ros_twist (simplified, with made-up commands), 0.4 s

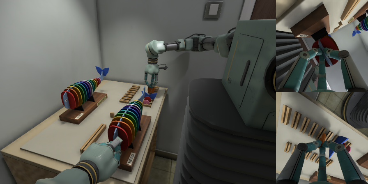R 421 -441 89, 0 0 -100, 1 100 0, 0, tips 0 -9 147, 4 5 146, -6 5 145. L 414 123 115, -1 -93 -36, 100 -1 -1, 0, tips 0 12 145, 5 -3 145, -5 -2 145. Base. Camera 252 441 472, 25 -86 -43, -96 -29 1

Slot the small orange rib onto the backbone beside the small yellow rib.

right_twist: {linear: {x: 0.000, y: 0.113, z: 0.185}, angular: {x: 0.00, y: 0.00, z: 0.00}}
right_gripper: {position: 0.024}
right_thumb: {thumb_x: 0.000, thumb_y: 0.000, thumb_z: 0.000}
right_index: {index_x: -0.003, index_y: 0.000, index_z: 0.001}
right_middle: {middle_x: 0.000, middle_y: 0.000, middle_z: 0.000}
left_twist: {linear: {x: 0.000, y: 0.000, z: 0.000}, angular: {x: 0.00, y: 0.00, z: 0.00}}
left_gripper: {position: 0.025}
left_thumb: {thumb_x: 0.000, thumb_y: 0.000, thumb_z: 0.000}
left_index: {index_x: 0.000, index_y: 0.000, index_z: 0.000}
left_middle: {middle_x: 0.000, middle_y: 0.000, middle_z: 0.000}
cmd_vel: {linear: {x: 0.000, y: 0.000}, angular: {z: 0.000}}
